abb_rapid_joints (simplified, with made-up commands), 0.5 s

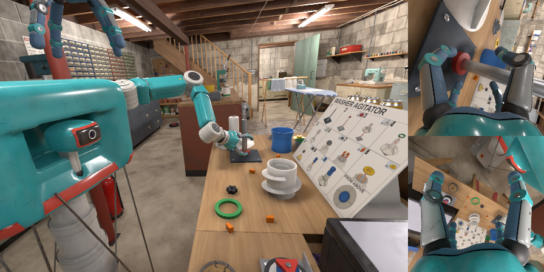R joints 119 36 -48 95 126 -115 11, 287 -48 445, 0 0 -100, 0 100 0, 126, tips 0 -73 123, 72 0 123, 0 72 123, -72 0 123. L joints 76 76 -108 117 24 -90 0, 469 513 66, 50 72 -48, -39 68 62, 87, tips 0 50 123, 50 0 123, 0 -50 123, -50 0 123. Torso joints 386. Base. Camera 588 -310 380, -34 89 -30, 94 33 -8
T_ROB_R: MoveAbsJ [119.1,35.9,-47.6,95.0,126.3,-115.2,11.1], v10, fine, tool0;
T_ROB_R: g_MoveTo 126.1;
T_ROB_R: Set_thumb [0.0,-72.6,123.2];
T_ROB_R: Set_index [72.4,0.0,123.3];
T_ROB_R: Set_middle [0.0,72.4,123.3];
T_ROB_R: Set_ring [-72.4,0.0,123.3];
T_ROB_L: MoveAbsJ [76.5,76.3,-107.8,117.0,23.7,-89.6,0.2], v10, fine, tool0;
T_ROB_L: g_MoveTo 86.8;
T_ROB_L: Set_thumb [0.0,50.4,122.9];
T_ROB_L: Set_index [50.3,0.0,122.9];
T_ROB_L: Set_middle [0.0,-49.9,123.3];
T_ROB_L: Set_ring [-50.4,0.0,123.0];
Set_torso [386.4];
Set_base [0.0,0.0,0.0];

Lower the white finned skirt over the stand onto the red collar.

T_ROB_L: MoveAbsJ [81.2,80.7,-104.3,127.7,30.2,-95.7,-2.2], v150, fine, tool0;
T_ROB_L: g_MoveTo 77.2;
T_ROB_L: Set_thumb [0.0,45.4,122.9];
T_ROB_L: Set_index [45.7,0.0,123.0];
T_ROB_L: Set_middle [0.0,-45.1,123.4];
T_ROB_L: Set_ring [-45.4,0.0,123.0];
